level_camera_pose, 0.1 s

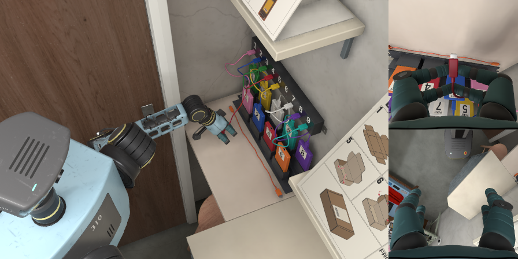R -130 675 122, 0 100 0, 49 0 87, 112, tips 19 -66 131, 19 66 131, -19 66 131, -19 -66 131. L 54 1131 830, 51 84 18, -46 9 88, 6, tips 19 11 108, 19 -11 108, -19 -5 107, -19 5 107. Base. Camera 1240, -5 80 60, 100 6 0
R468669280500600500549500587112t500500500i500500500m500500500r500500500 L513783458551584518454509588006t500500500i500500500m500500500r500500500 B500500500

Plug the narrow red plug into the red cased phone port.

L531771454575561525462509592000t500488491i500518484m500515485r500485485
